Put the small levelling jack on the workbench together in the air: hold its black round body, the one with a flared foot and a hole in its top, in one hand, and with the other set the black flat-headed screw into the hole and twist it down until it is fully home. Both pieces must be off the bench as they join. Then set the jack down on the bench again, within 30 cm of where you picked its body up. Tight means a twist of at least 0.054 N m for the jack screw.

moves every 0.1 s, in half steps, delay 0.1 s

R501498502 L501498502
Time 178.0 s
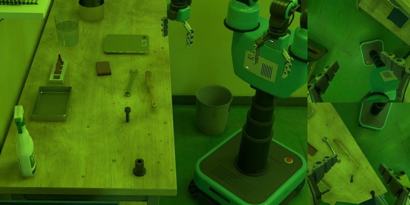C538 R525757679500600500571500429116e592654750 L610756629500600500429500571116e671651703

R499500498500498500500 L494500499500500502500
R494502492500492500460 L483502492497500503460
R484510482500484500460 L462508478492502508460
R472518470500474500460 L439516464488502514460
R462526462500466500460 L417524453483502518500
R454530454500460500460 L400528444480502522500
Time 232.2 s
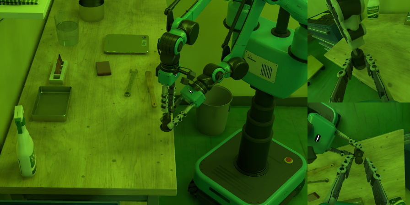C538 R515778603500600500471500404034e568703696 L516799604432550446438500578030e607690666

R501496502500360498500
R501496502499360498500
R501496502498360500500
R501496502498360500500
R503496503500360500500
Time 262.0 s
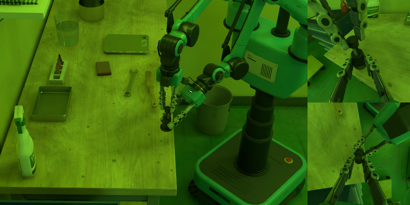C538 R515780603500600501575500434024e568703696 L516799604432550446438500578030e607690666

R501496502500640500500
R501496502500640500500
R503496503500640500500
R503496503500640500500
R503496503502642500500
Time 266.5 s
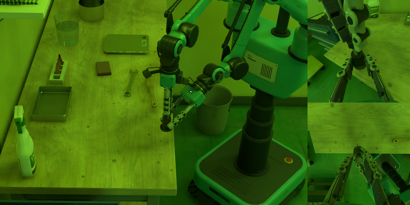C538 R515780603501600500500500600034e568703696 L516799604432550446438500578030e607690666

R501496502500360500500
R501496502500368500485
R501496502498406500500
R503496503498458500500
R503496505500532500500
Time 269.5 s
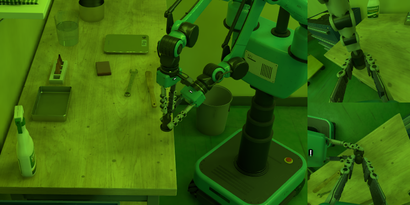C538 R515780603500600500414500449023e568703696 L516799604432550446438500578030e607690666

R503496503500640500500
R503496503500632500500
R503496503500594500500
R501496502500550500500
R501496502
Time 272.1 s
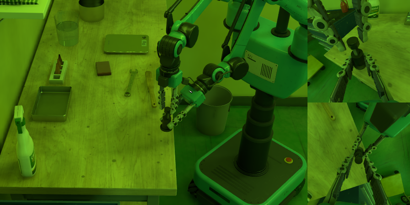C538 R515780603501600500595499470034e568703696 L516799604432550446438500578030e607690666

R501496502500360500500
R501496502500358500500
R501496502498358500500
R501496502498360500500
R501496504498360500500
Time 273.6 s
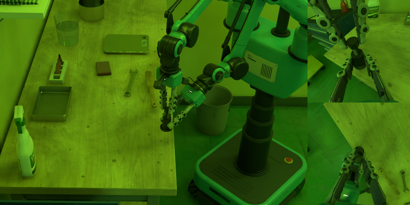C538 R515780603500600501427500569024e568703696 L516799604432550446438500578030e607690666

R501496502500626500500
R501498502500638500500
R501498502502640500500
R503496503502640500500
R503496503502640500500
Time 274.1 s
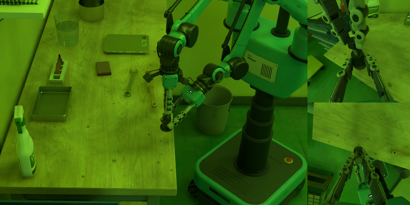C538 R515780603501600500510500599024e568703696 L516799604432550447438499578030e607690666

R503496503502640500500
R503496503502640500500
R501496502502640500500
R501498502502640500500
R501498502500640500500
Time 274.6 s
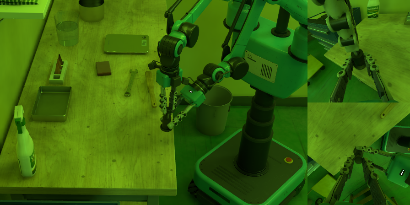C538 R515780603500600500595500532024e568703696 L516799604432550446438500578030e607690666

R501496502500640500500
R503496503500640500500
R503496503500640500500
R503496503500640500500
R501496502500640500500
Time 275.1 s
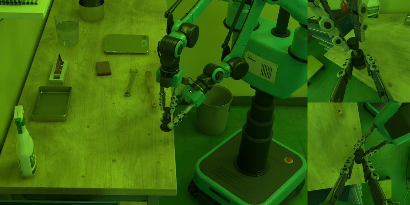C538 R515780603500600500582500442024e568703696 L516799604432550446438500578030e607690666

R501496502500640500500
R501496502500640500500
R501496502500640500500
R503496503500640500500
R503496503502640500500
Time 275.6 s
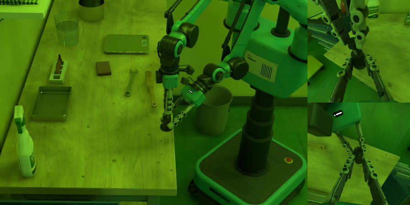C538 R515781603500600500491500400024e568703696 L516799604432550446438499578030e607690666

R503496503502640500500
R501496502502640499500
R501498502500640500500
R501496502500640500500
R501496502500640500500
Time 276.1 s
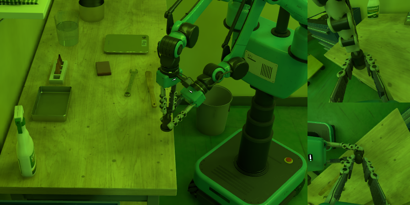C538 R515781603501600501410501457024e568703696 L516799604432550446438500578030e607690666

R503496503500634500500
R503496503500594500500
R503496503500550500500
hold
hold
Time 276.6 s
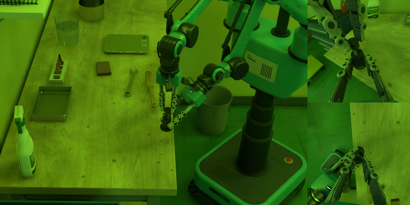C538 R515781603501600500404501528024e568703696 L516799604432550446438499578030e607690666

hold
R501498502500500500510
R501498502500492500500
R501500502500452500500
R501498502500408500500
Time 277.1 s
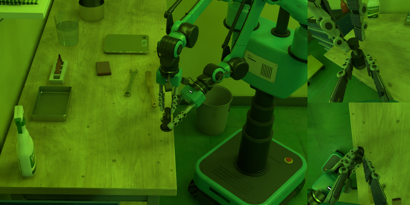C538 R515781603501600500402501522034e568704696 L516799604432550446438500578030e607690666

R501498502500374500500
R501496502498364500500
R501496502498360500500
R501496502498360500500
R501496502500360500500
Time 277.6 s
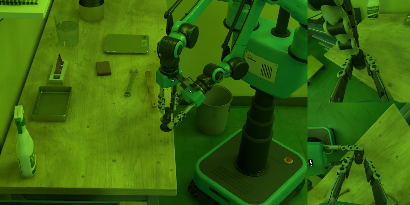C538 R515781603501600500435501424034e568703696 L516799604432550446438500578030e607690666

R501496502500360500500
R501496502500360500500
R501496502498360500500
R501496502498360500500
R503496503500360500500
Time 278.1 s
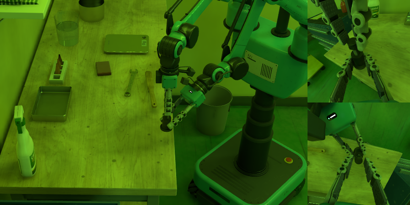C538 R515781603501600500523500403034e568703696 L516799604432550446438500578030e607690666

R503496503500360500500
R503496503500360500500
R501496502500360500500
R501496502500360500500
R501496502500360500500
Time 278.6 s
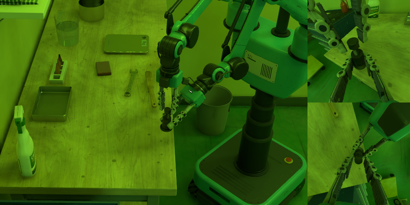C538 R515781603500600501598500481034e568703696 L516799604432550446438500578030e607690666

R501496502498360500500
R501496502498360500500
R501496502498360500500
R501496502500360500500
R501498502500360500500
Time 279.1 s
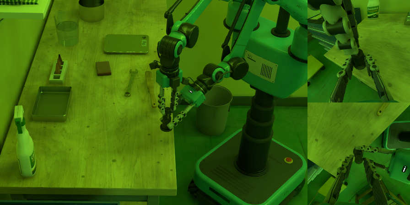C538 R515781603501600500574499568034e568703696 L516799604432550446438500578030e607690666

R501498502500360500500
R501496502500360500500
R501496502498360500500
R503496503498360500500
R503496503498360500500
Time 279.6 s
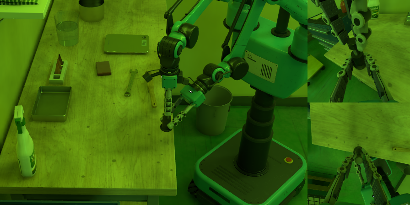C538 R515781603501600500479500598034e568703696 L516799604432550446438500578030e607690666

R501496504500368500486
R501496502500408500500
R501496502500460500500
R501496502500532500500
R501496502500588500500
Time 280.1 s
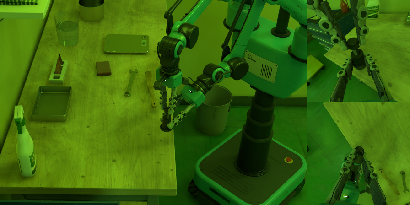C538 R515781603501600501436500577023e568703696 L516799604432550446438500578030e607690666

R501496502500626500500
R501496502500638500500
R501496502502640500500
R501496502502640500500
R501496502502640500500
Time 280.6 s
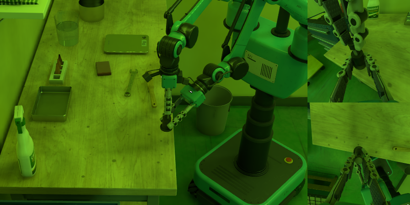C538 R515781603501600500531500595023e568704696 L516799604432550446438500578030e607690666

R501496502501640502500
R503496503502640500500
R503496503502640500500
R503496503500640500500
R501496502500640500500
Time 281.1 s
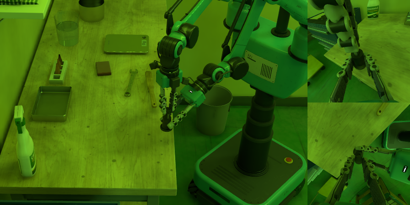C538 R515781603500600500595500531023e568703696 L516799604432550446438500578030e607690666

R501496502500640500500
R501496502500640500500
R501496502502640500500
R501496502502640500500
R503496503500640500500
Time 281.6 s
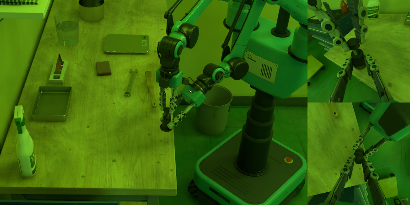C538 R515781603501600501568500426023e568704695 L516799604432550446438499578030e607690666

R501496502500640500500
R501496502500640500500
R501496502502640500500
R501496502502640500500
R503496503502640500500
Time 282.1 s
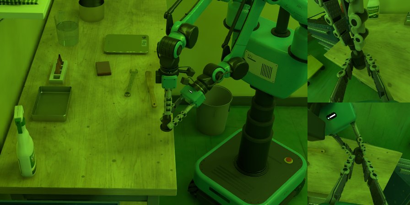C538 R515781603501600500471501404023e568704695 L516799604432550446438499578030e607690666

R503496503500640500500
R503496503500642500500
R501496502500642500500
R501496502502640500500
R501496502502640500500
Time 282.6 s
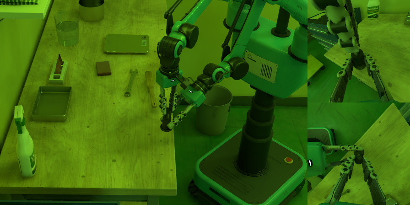C538 R515781603501600500405501468023e568703696 L516799604432550446438500578030e607690666

R501496502502632500500
R503496503500594500500
R503496503500550500500
hold
R501496502
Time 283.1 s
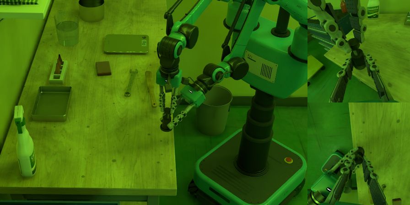C538 R515781603501600501404501529023e568704695 L516799604432550446438500578030e607690666

hold
R501496502500498500511
hold
R501496502500492500500
R501496502500454500500
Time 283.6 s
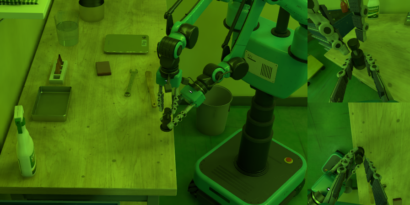C538 R515781603501600501404501528034e568704695 L516799604432550446438500578030e607690666

R501496502498410500500
R501496502498374500500
R501496502498362500500
R501496502500360500500
R501496502500360500500
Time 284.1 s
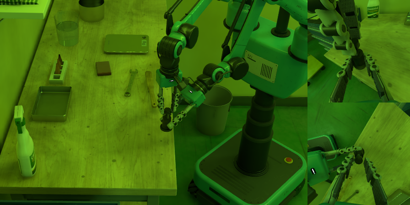C538 R515781603501600500414501448034e568704696 L516799604432550446438500578030e607690666

R503496503500360500500
R503496503498360500500
R503496503498360500500
R501496502498360500500
R501496502500360500500
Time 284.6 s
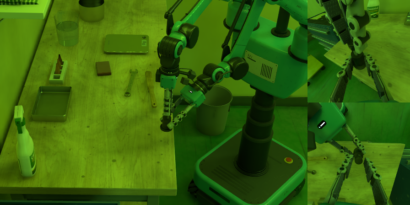C538 R515781603501600500512500401034e568703696 L516799604432550446438500578030e607690666

R501496502500360500500
R501496502500360500500
R501496502500360500500
R501496502500360500500
R501496502500360500500
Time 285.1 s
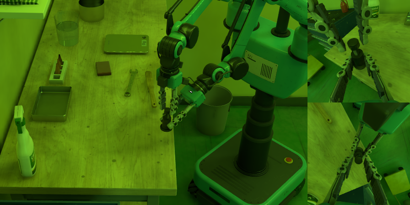C538 R515781603501600500587500451034e568703696 L516799604432550446438500578030e607690666

R501496502498360500500
R501496502498366500484
R501496502500406500500
R501498502500458500500
R501498502500530500500
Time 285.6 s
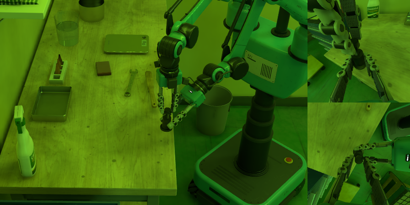C538 R515781603501600501596499529024e568704695 L516799604432550446438500578030e607690666

R501498502500586500500
R501496502500622500500
R503496503502634500500
R503496503502636500500
R503498503502636500500
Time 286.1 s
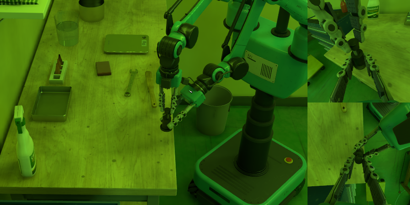C538 R515781603501600500588499453024e568704695 L516799604432550446438499578030e607690666

R501498502500636502500
R501498502500636502500
R501496502502636500500
R501496502502638500500
R501496502502638500500
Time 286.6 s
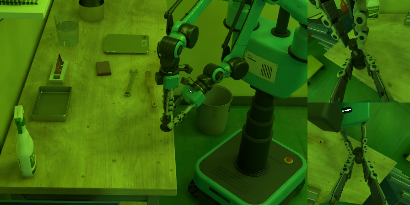C538 R515781603501600500507500400024e568704696 L516799604432550447438499578030e607690666

R503498503502634500500
R503496503500614500500
R503496503500590500500
R503496503500574500500
R501496502502568499500
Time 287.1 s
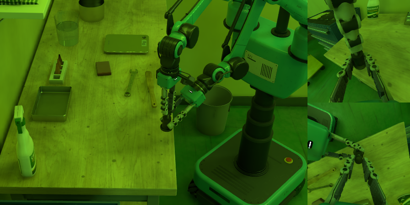C538 R515781603500600500429500429024e568703696 L516799604432550447438500579030e607690666

R501496502500568498500
R501498502500566500500
R501496504500546500504
R503496505500524500500
hold
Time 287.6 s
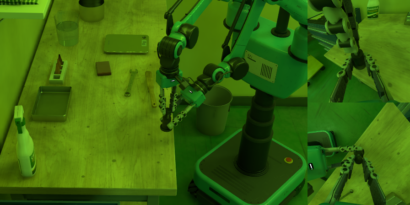C538 R515781603501600500409501458024e568703696 L516799604432550446438500578030e607690666

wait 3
R501496502
hold
hold
R501496502500516500500
R501496502500534500500
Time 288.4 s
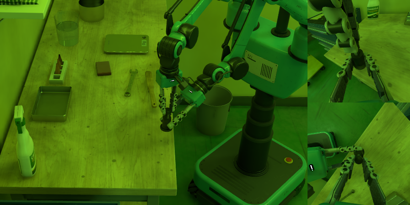C538 R515781603501600500408501460023e568703696 L516799604432550446438500578030e607690666

R501496502500546500500
R501496502500548500500
R501496502500534500500
hold
hold
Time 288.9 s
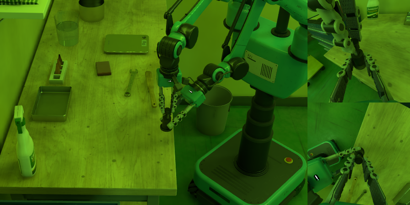C538 R515781603501600500401501486023e568704696 L516799604432550447438500579030e607690666

hold
R503496503500502500529 L501494502500498500500
hold
hold
hold
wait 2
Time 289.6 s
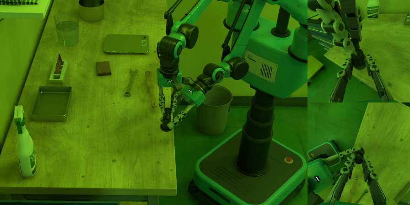C538 R515781603501600500401501487023e568704696 L516799604432550446438500578030e607690666

hold
hold
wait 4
R501494502
R501484504
R500470508 L502496500
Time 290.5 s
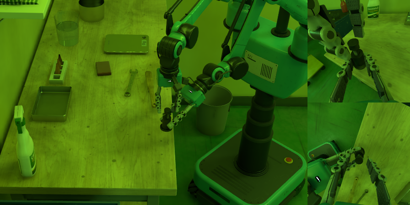C538 R515780603501600500401501487052e568703696 L516799604432550446438500578030e607690666

R498454524 L499496496
R493444544 L494496484
R489442571 L480496464
R483446593 L469498443
R484456597 L456500421
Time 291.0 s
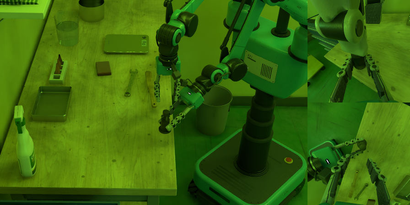C538 R513770615501600500401501487052e569690703 L512799597432550446438500578030e607692664

R485466585 L451500407
R492476558 L449500399
R496486534 L447504398
R501492515 L448510401
L451518406
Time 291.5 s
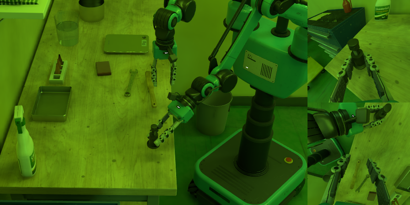C538 R511767625501600500401501487052e570680712 L501801578432551446438500578030e605703656

L456526413
L461534422500500500500
L470540439
R501496502 L480540458
L489534477498500500500
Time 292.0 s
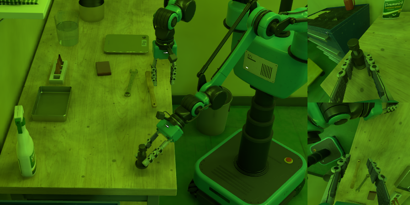C538 R511766625501600500401501487052e570680712 L492811561433551447438500578030e603720649

L496526493
L500516500
L501508502
hold
hold
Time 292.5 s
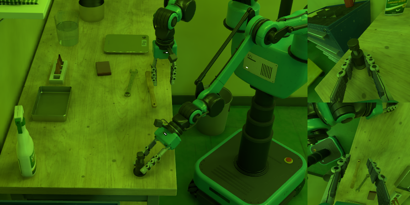C538 R511766625501600500401501487052e570680712 L492814560433551446438500578030e602725648

hold
hold
hold
R502498500
hold
hold
R500496500 L501494502
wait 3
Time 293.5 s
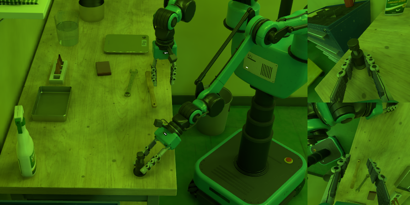C538 R511767625501600500401501487052e570681711 L492814560433551446438500578030e602725649

hold
R503496503
hold
hold
L501496502500500500536
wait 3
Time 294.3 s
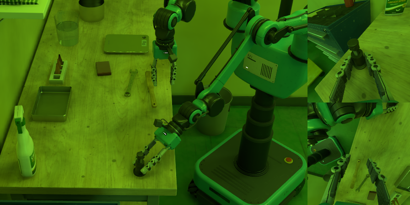C538 R511766625501600500401501487052e570681711 L492814560433551446438500578055e602725649

hold
L502496500
L503496503
L509494506
L515490514
L527478523
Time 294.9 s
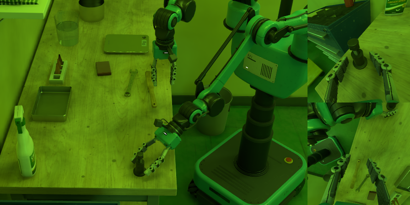C538 R511766625501600500401501487052e570681711 L493814561433551446438500578066e602724649

L539464534
L553448544
L560438550
L561430552
L558430549
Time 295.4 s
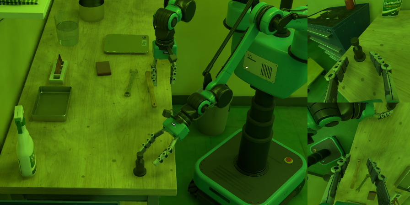C538 R511766625501600500401501487052e570681711 L502805569433551446438500578066e606706652

L546440538
L535456527
L519474515
hold
hold
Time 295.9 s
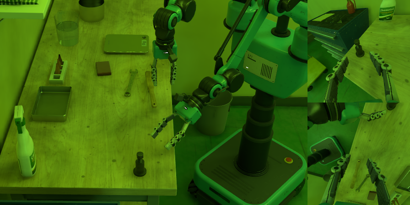C538 R511766625501600500401501487052e570681711 L510795575433551446438500578066e611695655

hold
hold
hold
hold
hold
